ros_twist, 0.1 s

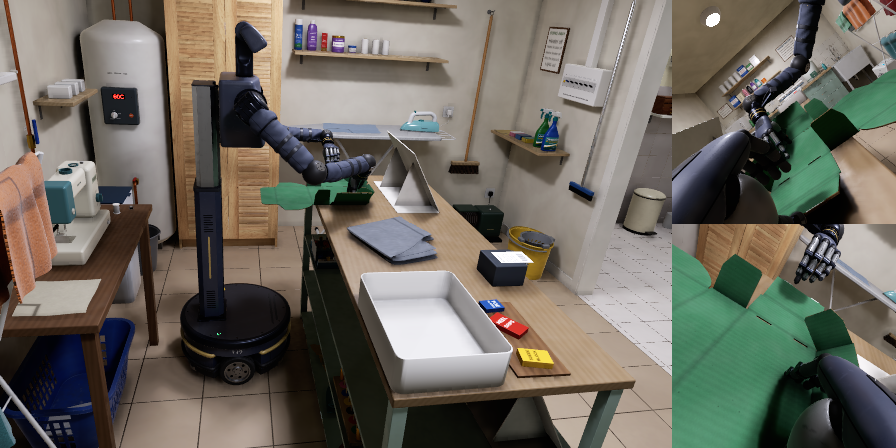R 520 -42 15, -11 5 -99, 7 100 4, 96, tips 15 -14 122, 21 104 125, 4 109 125, -12 107 121, -28 104 102. L 464 258 65, 0 -57 -82, 2 82 -57, 44, tips 15 -17 124, 21 -77 126, 4 -76 126, -12 -77 122, -28 -79 109. Base. Camera 2 -2078 769, 20 90 -40, 98 -19 7

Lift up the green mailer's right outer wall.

right_twist: {linear: {x: 0.000, y: 0.000, z: 0.000}, angular: {x: 0.00, y: 0.00, z: 0.00}}
right_gripper: {position: 0.091}
right_thumb: {thumb_x: 0.000, thumb_y: 0.000, thumb_z: 0.000}
right_index: {index_x: 0.000, index_y: 0.000, index_z: 0.000}
right_middle: {middle_x: 0.000, middle_y: 0.000, middle_z: 0.000}
right_ring: {ring_x: 0.000, ring_y: 0.000, ring_z: 0.000}
right_little: {little_x: 0.000, little_y: 0.000, little_z: 0.000}
left_twist: {linear: {x: 0.000, y: 0.000, z: 0.000}, angular: {x: 0.00, y: 0.00, z: 0.00}}
left_gripper: {position: 0.044}
left_thumb: {thumb_x: 0.000, thumb_y: 0.000, thumb_z: 0.000}
left_index: {index_x: 0.000, index_y: 0.000, index_z: 0.000}
left_middle: {middle_x: 0.000, middle_y: 0.000, middle_z: 0.000}
left_ring: {ring_x: 0.000, ring_y: 0.000, ring_z: 0.000}
left_little: {little_x: 0.000, little_y: 0.000, little_z: 0.000}
cmd_vel: {linear: {x: 0.000, y: 0.000}, angular: {z: 0.00}}
